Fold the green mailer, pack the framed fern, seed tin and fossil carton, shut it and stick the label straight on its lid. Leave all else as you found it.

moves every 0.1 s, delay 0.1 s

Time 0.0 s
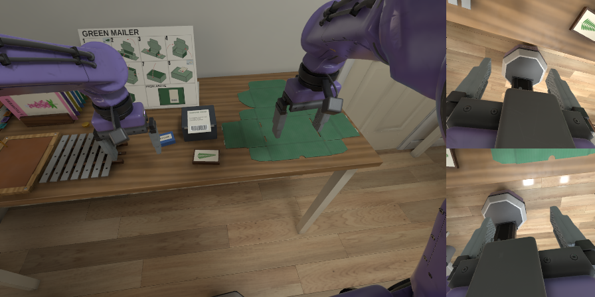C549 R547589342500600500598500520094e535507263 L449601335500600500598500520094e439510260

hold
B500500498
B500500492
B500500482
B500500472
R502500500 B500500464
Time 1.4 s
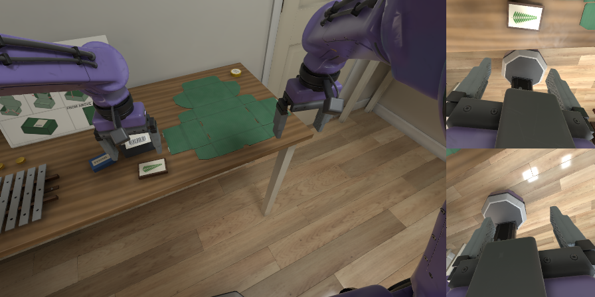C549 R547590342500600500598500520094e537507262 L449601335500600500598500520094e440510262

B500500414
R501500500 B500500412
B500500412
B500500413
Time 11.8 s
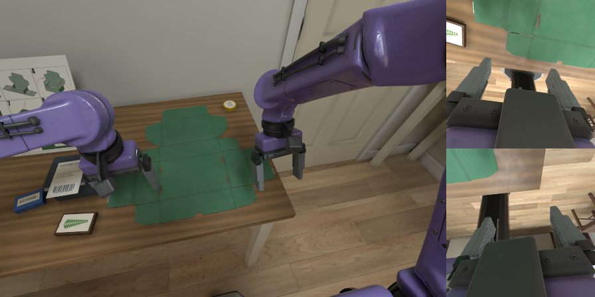C549 R535616316516588456594500534094e557512287 L450608314504600501598496519094e383546260

R470510477502488500500e564541546
R470502493511493504500e565546539
R471494508518499508500e564549531
R473488520523505511500e562550522
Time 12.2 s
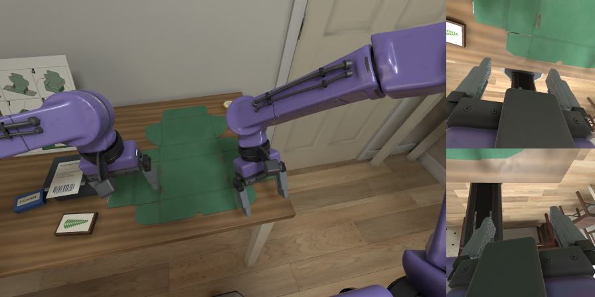C549 R526619309523588459589498546094e577525300 L450608314504600501598496519094e383546260

R478482531525511513500e557549514
R484478537525516514500e551545507
R491476539523518513500e544540502
R496477536520518512500e536533499
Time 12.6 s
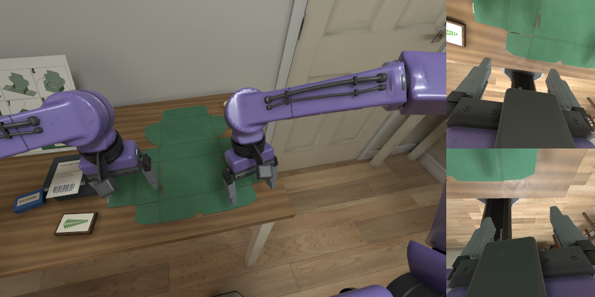C549 R519614317508598481593499536094e593538303 L450608314504600501598496519094e383546260

R500481530516516509500e528526497
R501486522511512507500e519517497
R501492513507507504500e510510498
hold
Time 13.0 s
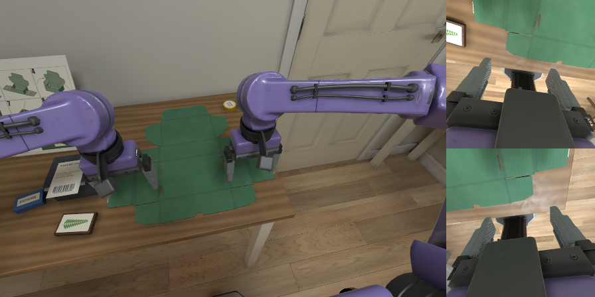C549 R518608326497600497598503521094e600545303 L450608314504600501598496519094e383546260

hold
hold
hold
R500506499 L501506500
R499514499 L501514500
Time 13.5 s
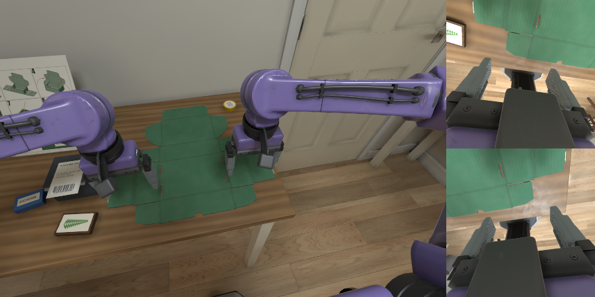C549 R519608327496600500598504519094e601546303 L450608314504600501598496519094e383546260

R497531499 L501531500
R496545500500500499500e493517512 L501545500e499519510
R494556499e491522515 L501556501e499524513
R494559499e490524516 L501559501500500501500e500526515
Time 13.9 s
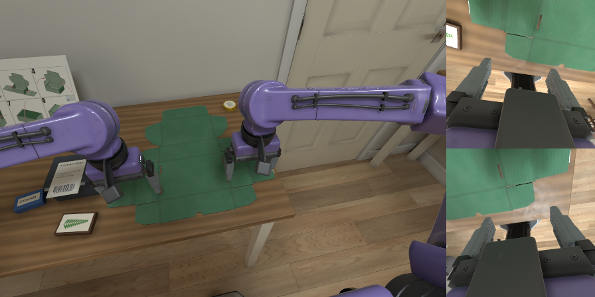C549 R518617327497600499598504519094e599550306 L450617314504600501598496519094e383550263

R495550499e491520513 L501551500
R497537499500500500500e494515509 L501538499
R499522499 L501522499
hold
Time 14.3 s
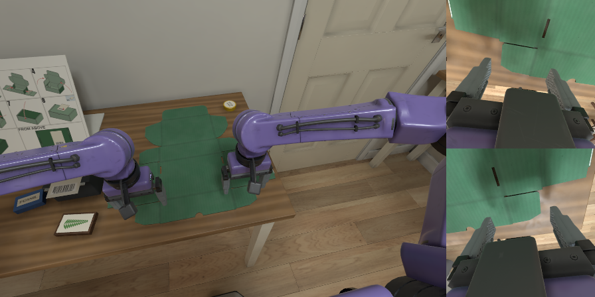C549 R516632327497600499598503519094e597555309 L450632314503600500598497519094e383556266

hold
hold
hold
R498508500 L501508501500501500500
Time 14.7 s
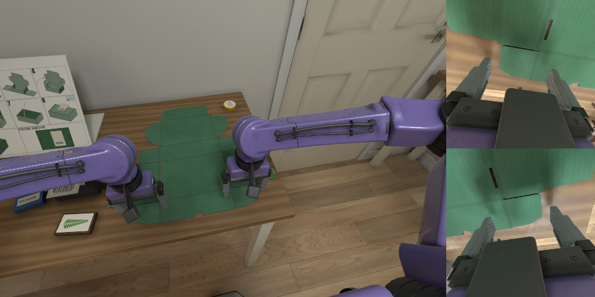C549 R516634327497600499598503519094e597555309 L451634314503600501598497519094e383556266

R497516499 L503516501
R497523499 L503523501
R497525499 L504525501
R498519500 L502519501
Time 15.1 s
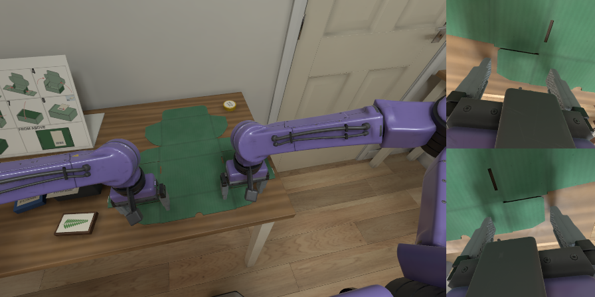C549 R516639327497600499598503519094e595557311 L451639314503600500598497518094e384558268

R499512500 L501512500
hold
hold
R499505500500500500496 L500506500500500500496
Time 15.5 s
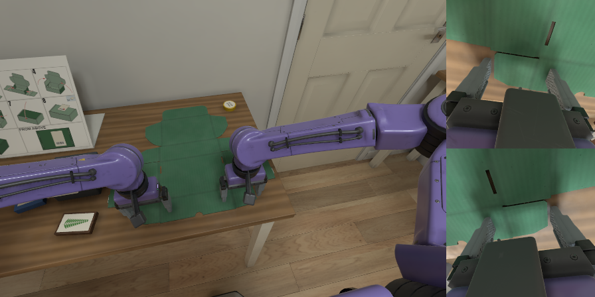C549 R515641327497600500598503519094e594558312 L452641315503600501598497518094e385559270

hold
L500506500500500500496
R500505500499500500496
L500506500499500500496
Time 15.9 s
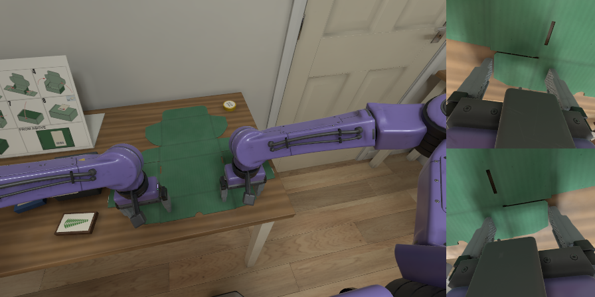C549 R515641327497600500598503519089e594558312 L452641315503600501598497518091e385559270

R501505500499500500496
L500506500499500500496
R500505500500500500496
R500505500500500500496 L499506500500500500496
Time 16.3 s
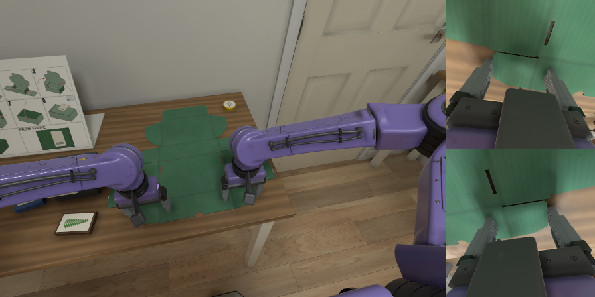C549 R515641327497600499598503519086e594558312 L452641315503600501598497519088e385559270

hold
R499505500500500500496 L499506500500500500496
hold
L500506500500500500496
hold
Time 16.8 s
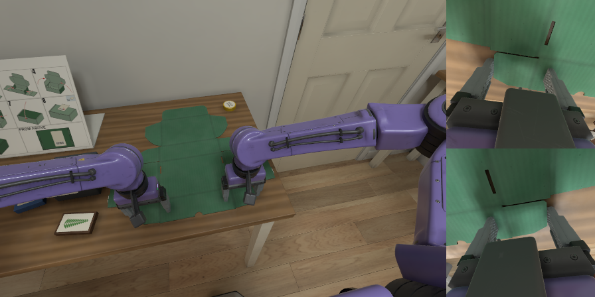C549 R515641327497600500598503519084e594558312 L451641315503600501598497519085e384559270

R499505500499500500505
Re501505501
L500506500499500500505
hold
hold
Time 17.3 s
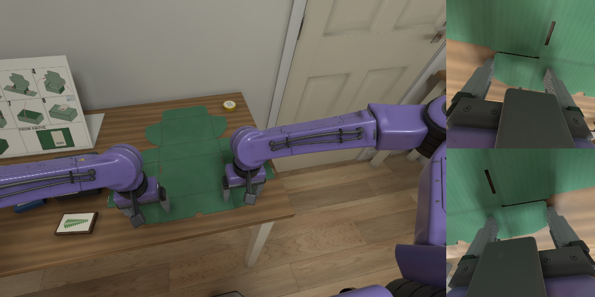C549 R515641327497600499598503519083e594559312 L451641315503600501598497519084e384559270

L501506500500500500505
hold
hold
hold
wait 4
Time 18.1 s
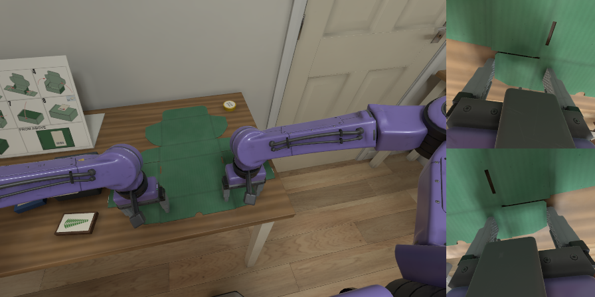C549 R515641327497600500598503519083e594559312 L451641315503600501598497519083e384559270

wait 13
R498504500500500500505
hold
hold
hold
hold
hold
hold
hold
hold
hold
hold
R497504500500501498500 L503505501499500501500
R495503499501501496500 L504504501499500504500
R495501499502501491500 L504502501498500509500e517494517
R494499499502501487500 L505500501497500514500e525488523
R493497499503501482500 L506498501496500518500e535483529
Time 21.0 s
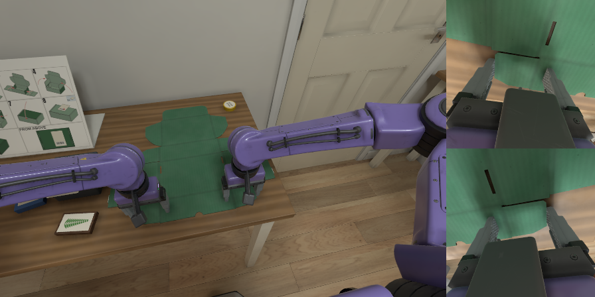C549 R515641327503600501598497519082e590556313 L451640315498600500598502519082e387557273

R492494499503501481500 L507495502496500519505e539480529
R488488498502500487500 L511489502497500513500e531482521
R485482497501500496505 L514483503499500504500
R485484497 L514484503
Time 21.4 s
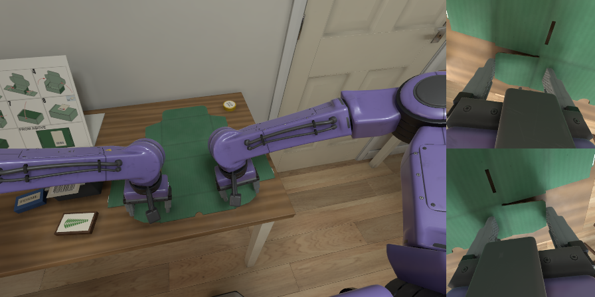C549 R515638327522597504596477518083e578550315 L452638315478598496596522519081e397551279

R488488498499500505505
R491497498499500505505
L506501501500500496505
hold
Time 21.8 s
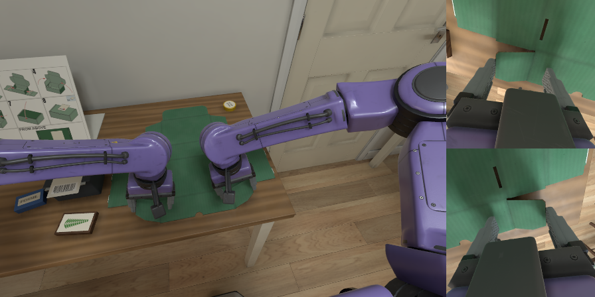C549 R513633327522597504596478519080e578548315 L454634316478598496596522518081e398549279

L505503501
hold
L505503501500500497500
hold
hold
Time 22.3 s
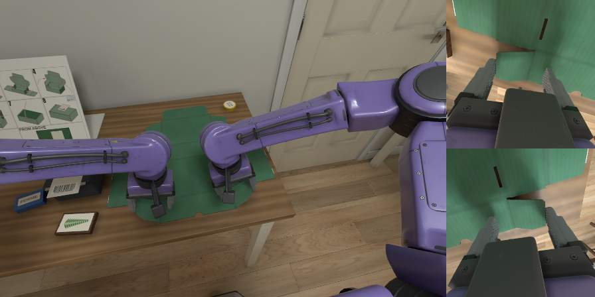C549 R513633327522598504596478519080e578548315 L454633316478598496596522518080e398549279

L505504501
hold
hold
R507503502498500511510e532515495 L492504498502500489510
R518505504496500518500 L481505496504500481500
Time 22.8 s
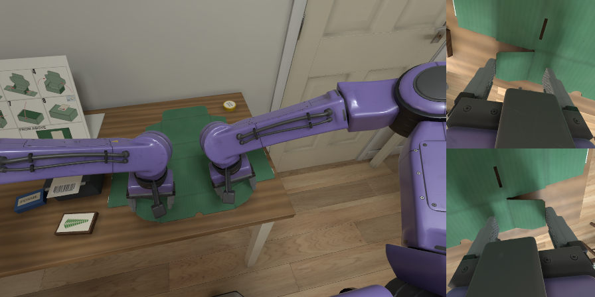C549 R512633326520598504596479519077e579548315 L454633315480598496596521518090e398549279

R520515505495500524504 L479515496505500476500
R514522502496500524500 L486521497505500476500
R501520498497500519500 L500520498504500481500
R491510498498500514500 L510510502503500486491e486519488
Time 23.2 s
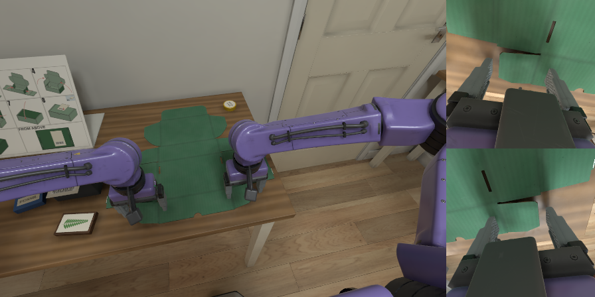C549 R517638327497600499598503519081e597558310 L449638314504600501598496519090e383558267

R487494498498500510500 L513494503502500490500e493508493
R487481498498500510494 L513481503502500490494e493503491
R487472497497501511500 L512472502502500489500e491500487
R483469496497500514485 L517469502503500486485
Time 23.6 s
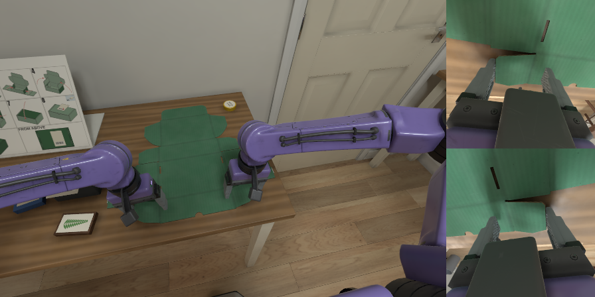C549 R514635326486599497597514519076e600559308 L453635315514599503597485519076e380560264

R481472496497500514500 L519472504503500486500
R479475496498500513485 L521475505502500487484
R476482495498500510500e500501501 L524482505502500490500
R473489494498500508489e493502506 L527489505501500492490
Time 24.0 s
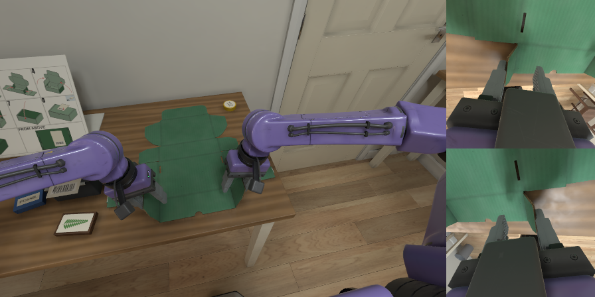C549 R508627325473596495594528518048e602558306 L459627316528596505594472518047e379560261

R471499494498500506500e485505511 L529499506501500494500
R469507494499500505500 L530508506501500495500
R470516494499500504500 L530516506501500496500
R471522494499500504500 L529522505501500496500
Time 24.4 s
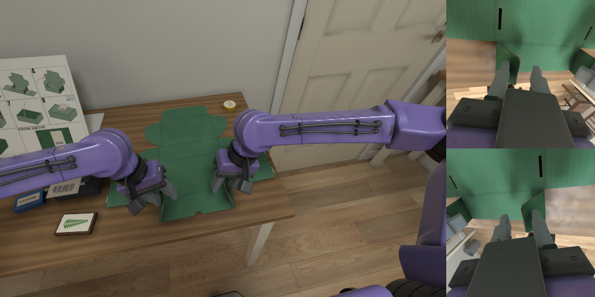C549 R499628323467594493593533518037e597560310 L468628318533594506593467518037e382560266

R476527495499500504500 L524527504501500496500e511515518
R482528497 L518528503501500496497e507518513
R492514499 L508514502501500498497
R502495500501500499500 L498495499500500501500
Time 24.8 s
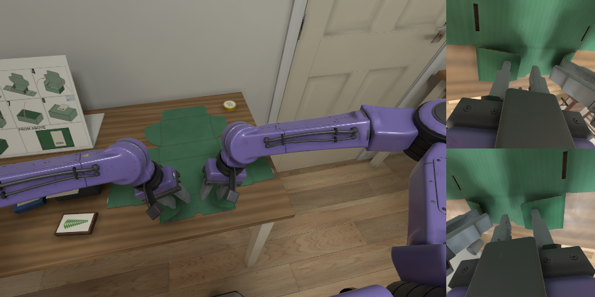C549 R493635322465593492592536518037e592563313 L474635319536593507591463518034e385564271

R518472503502500495497e512485491 L483472496499500506500
R531458508503500490505e515477487 L469457496498500510507
R538456524503500488500e514478487 L456456508498500512500
R538463543502500487525e507481491 L448463525497500513525
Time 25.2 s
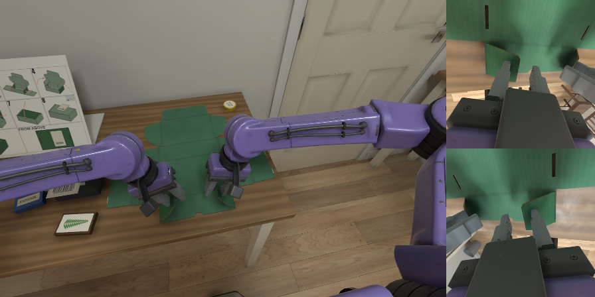C549 R499626325471596495594529518042e596558310 L467626319529596506594470518041e383558268

R532477564502500487500e494488500 L445478547497500512500
R526491580502500487519e480495509 L446491564497501512519
R516502589502500488500e465500517 L451502576497501512500
R508511591502500488511e452506522 L458511581497500513511
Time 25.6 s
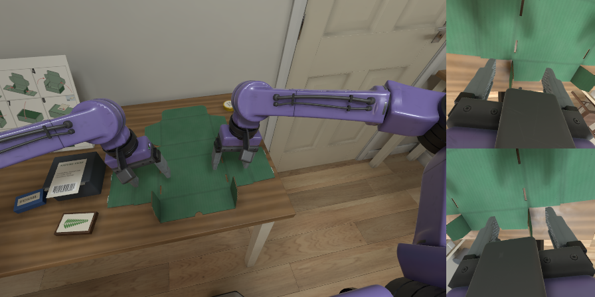C549 R508620346484599497597517519079e592555312 L451621335517599503597483518079e387556271

R500523586502500489500e445514523 L467523579498500512500
R496534577502500490504e441522522 L475534573499500511504
R494536560502500492500e448524517 L483536557499500508500
R494532542 L489531541500500506500
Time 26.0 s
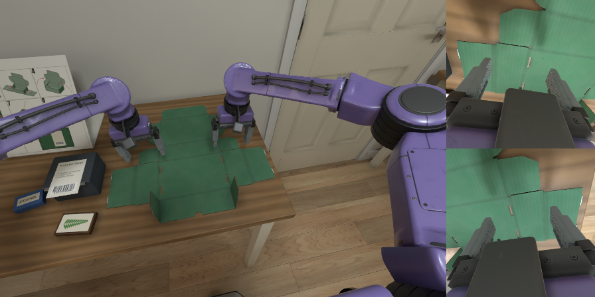C549 R508628370494600497598506519094e575560318 L443629357506600500598494518094e400560284

R496520524502500497500 L494520523
L497510511
hold
hold
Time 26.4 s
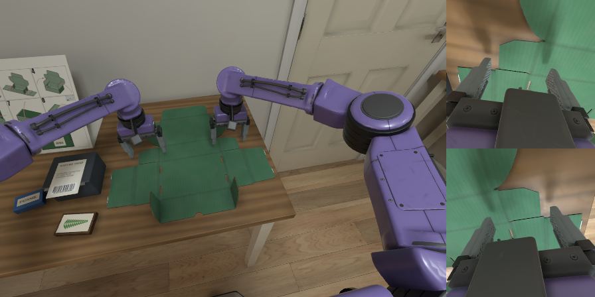C549 R507633376497600499598503519094e569563320 L441633363503600500598497518094e406564288

L500501501
R500501500
hold
hold
R498508501 L500508501500499500500
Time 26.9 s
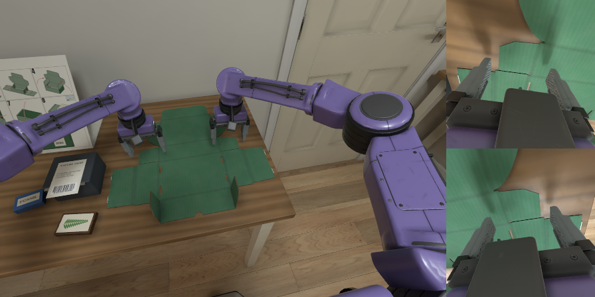C549 R507634376497600499598503519094e569563320 L441634363503600501598497518094e406564288

R495517502501500500500 L500516501
R494524501 L501524501
R495525501 L502525501
R497520500 L502519500
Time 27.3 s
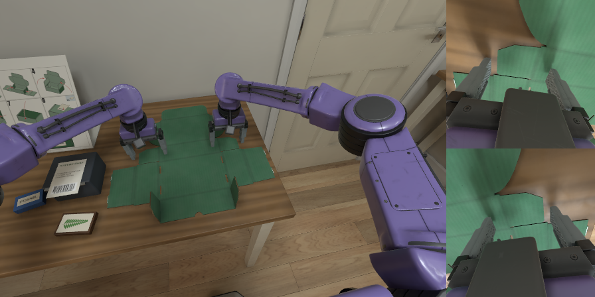C549 R506639376497600500598503519094e567566320 L441639364503600500598497519094e407566288

L502511500
hold
hold
hold
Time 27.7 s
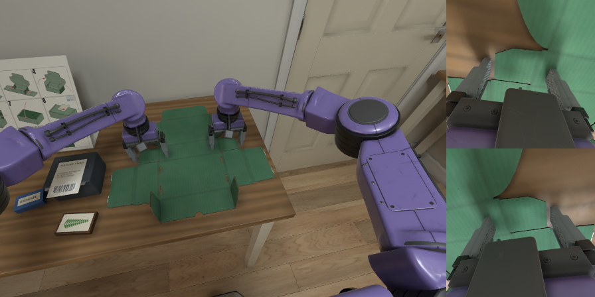C549 R505641377497600500598503519094e566567321 L441641364503600501598497519094e407567289

R499505500499500500496 L501506500500500500496
hold
R500505500500500500496 L501506500500500500496
L500506500499500500496
R501505500500500500496
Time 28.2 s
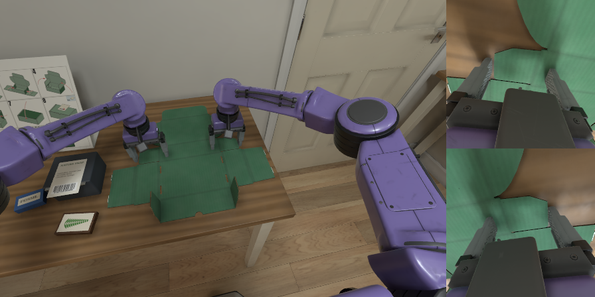C549 R505641377497600500598503519088e566567321 L442641364503600501598497519089e407567289

L499506500499500500496
R500505500499500499496
L499506500500500500496
R499505500500500500496
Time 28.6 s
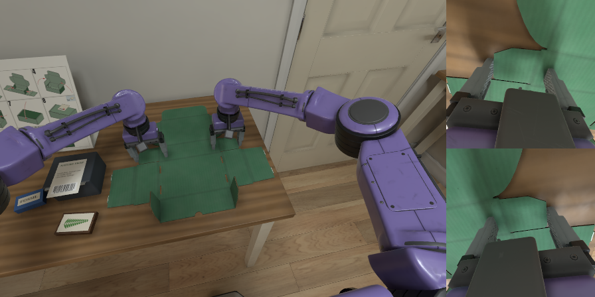C549 R505641377497600500598503519083e566567321 L442641364503600501598497519086e407567289

R499505500500500500500 L500506500500500500496
R499505500500500500496
L501506501499500500496
R498505500500500500496 Le500507500
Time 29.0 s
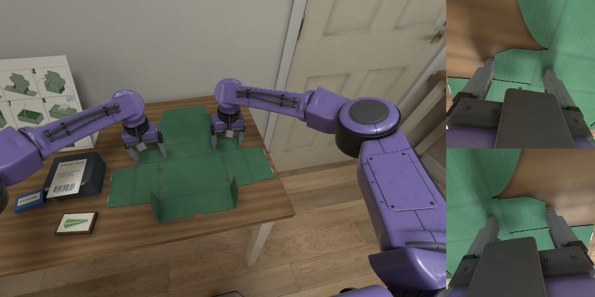C549 R505641377497600500598503519081e567567321 L441641364503600501598497519083e407567289

hold
L502506501500500500496
hold
R498505500500500500505
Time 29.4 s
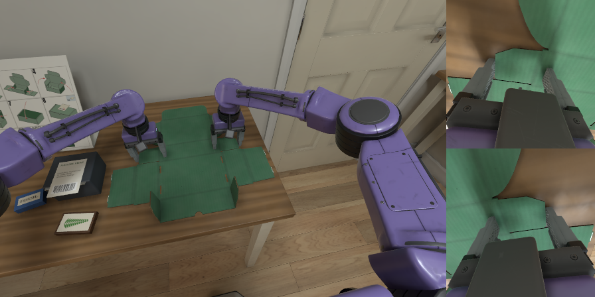C549 R506641377497600500598503519080e567567321 L441641364503600501598497519082e406568289

hold
L502506501500500500505
hold
hold
